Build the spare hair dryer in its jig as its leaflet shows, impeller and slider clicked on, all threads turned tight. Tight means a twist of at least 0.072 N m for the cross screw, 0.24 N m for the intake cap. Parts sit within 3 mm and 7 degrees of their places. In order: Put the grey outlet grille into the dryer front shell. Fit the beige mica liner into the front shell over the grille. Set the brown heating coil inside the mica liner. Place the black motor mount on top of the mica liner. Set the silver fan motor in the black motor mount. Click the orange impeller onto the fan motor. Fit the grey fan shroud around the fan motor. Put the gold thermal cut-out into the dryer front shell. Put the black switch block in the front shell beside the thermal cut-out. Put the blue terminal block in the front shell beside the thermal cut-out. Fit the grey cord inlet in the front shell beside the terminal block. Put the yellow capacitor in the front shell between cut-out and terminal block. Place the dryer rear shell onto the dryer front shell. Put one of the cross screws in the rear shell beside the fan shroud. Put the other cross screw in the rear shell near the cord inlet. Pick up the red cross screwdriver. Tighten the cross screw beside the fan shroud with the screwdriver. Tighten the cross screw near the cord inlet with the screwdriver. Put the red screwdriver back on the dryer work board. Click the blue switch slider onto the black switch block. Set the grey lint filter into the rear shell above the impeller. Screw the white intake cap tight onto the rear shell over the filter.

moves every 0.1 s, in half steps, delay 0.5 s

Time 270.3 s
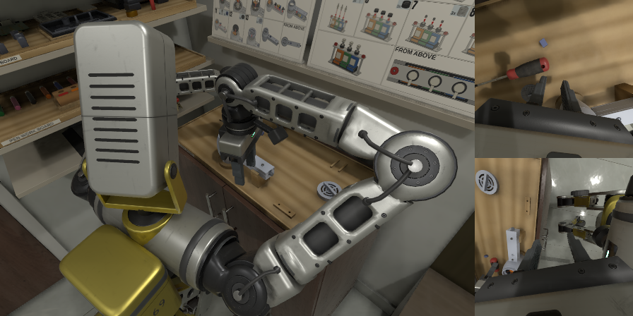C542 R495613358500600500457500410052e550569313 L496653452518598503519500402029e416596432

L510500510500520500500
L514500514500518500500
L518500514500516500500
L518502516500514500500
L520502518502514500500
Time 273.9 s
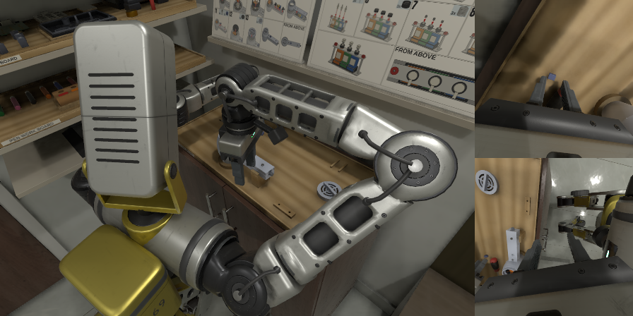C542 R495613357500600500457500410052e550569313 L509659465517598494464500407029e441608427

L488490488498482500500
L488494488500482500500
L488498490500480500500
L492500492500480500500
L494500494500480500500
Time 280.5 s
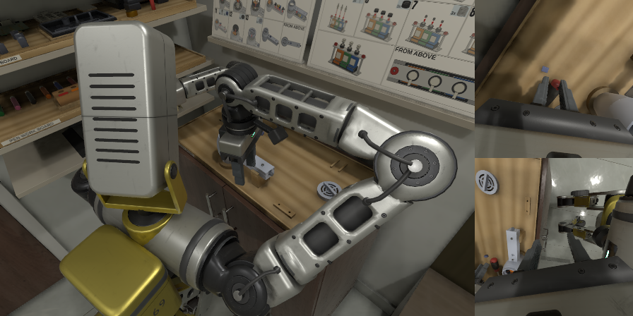C542 R495613358500600500457500410052e550569313 L505656463524596489459499409021e432606430

hold
hold
hold
L492494496500496500500
L484488488500494500508
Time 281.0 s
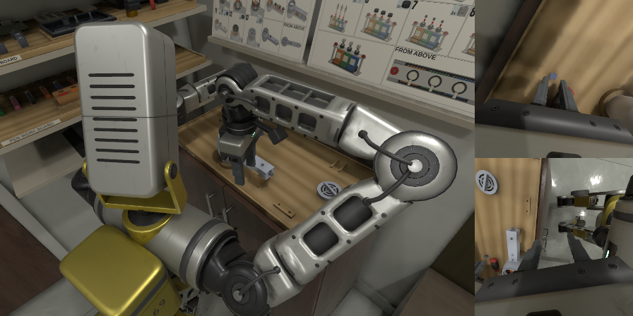C542 R495613357500600500457500410052e550569313 L509659467523596487454500411021e442610426

L480484482500492500500
L482484482500490500500
L482482484500492500500
L482478484500492502500e466474506
L476468478500488502500
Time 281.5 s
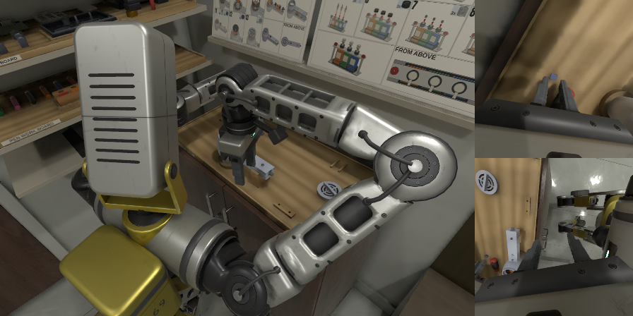C542 R495613358500600500457500410052e550569313 L508658466524596488456500410021e437608428

L468456468500484500500
L454440459500480500500
L445428451500474502500
L445432451498474502500
L449448455498476502500e440462491
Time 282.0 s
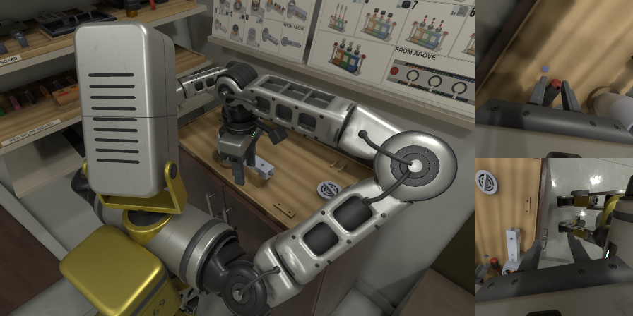C542 R495613358500600500457500410052e550569313 L503653461524597491463500407029e426602432

L456472460498478502500
L464488464500476502500
L478498476500462504500
L490500488498446504500
L496502494498432504500e504474488
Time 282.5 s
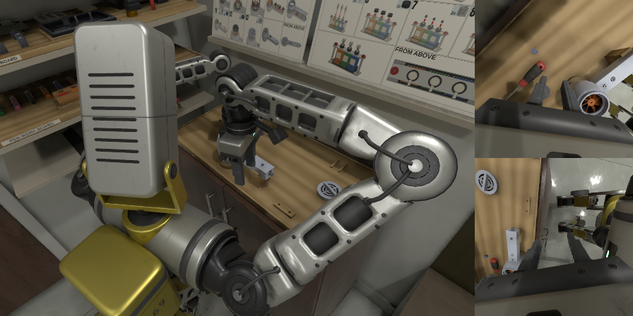C542 R495613357500600500457500410052e550569313 L491637450525597496484500401029e406591432

L500500496498428504500
L502498498498438504500
L506502502498454502500
L520512516498466502500
L538522532498474502500
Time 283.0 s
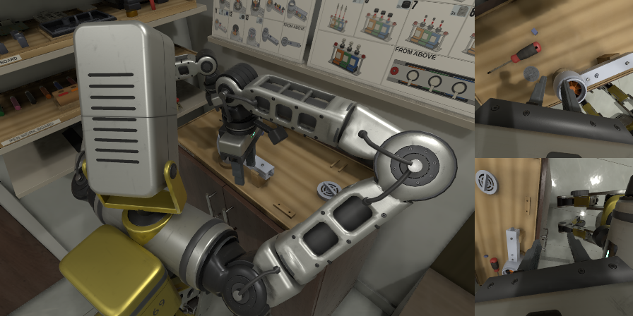C542 R495613358500600500457500410052e550569313 L484635443523597504520500402029e400586429

L555540545500474502500e570512501
L565556555500470500500e582522501
L569566559500468500500e592536499
L569568559500468500500
L561560551500472500500
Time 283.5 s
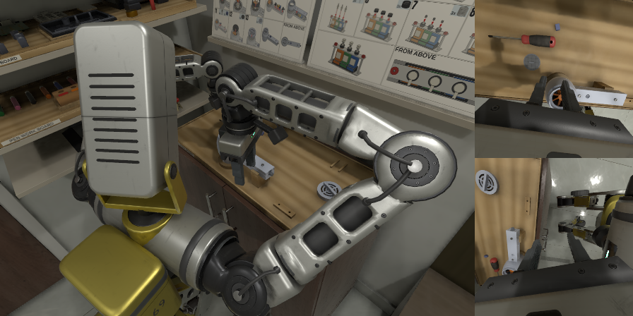C542 R495613357500600500457500410052e550569313 L487636445516598512562500422029e408584428

L548548541500478500500
L532536528500486500500
L518524516500492500500
L508514508
L502508502
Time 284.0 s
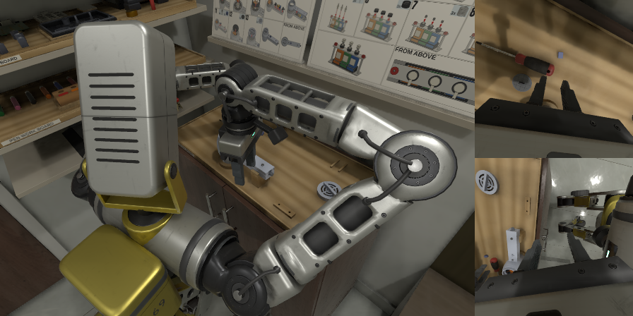C542 R495613358500600500457500410052e550569313 L504651459511598515581500442029e432594427

hold
hold
L500500500
hold
L500504500
